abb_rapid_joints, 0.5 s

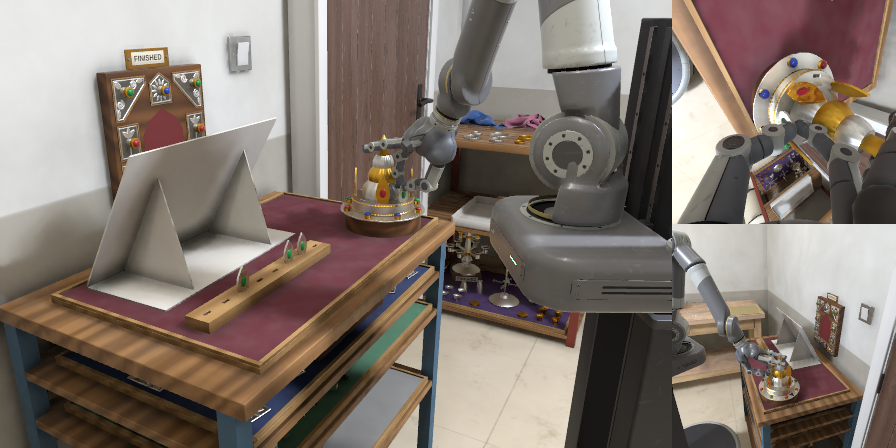R joints 34 7 -35 143 73 16 -98, 268 -397 125, 33 -37 -87, 59 -64 49, 0, tips 0 4 168, 30 126 155, 0 22 180, -30 127 155. Torso joints 764. Base. Camera 409 871 486, 2 -94 -34, -100 -2 0
MoveAbsJ [33.9,7.2,-35.5,142.7,73.3,16.2,-97.8], vmax, fine, tool0;
g_MoveTo 0.0;
Set_thumb [0.0,4.0,168.1];
Set_index [30.3,126.4,155.1];
Set_middle [0.0,22.2,180.0];
Set_ring [-30.3,126.5,155.3];
Set_torso [763.6];
Set_base [0.0,0.0,0.0];

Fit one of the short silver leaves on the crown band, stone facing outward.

MoveAbsJ [34.2,7.4,-35.1,142.8,75.1,16.3,-99.7], vmax, fine, tool0;
g_MoveTo 22.3;
Set_thumb [0.0,-21.3,178.8];
Set_index [30.3,125.8,155.2];
Set_middle [0.0,27.7,180.0];
Set_ring [-30.3,126.6,155.4];
Set_base [0.2,0.0,0.0];
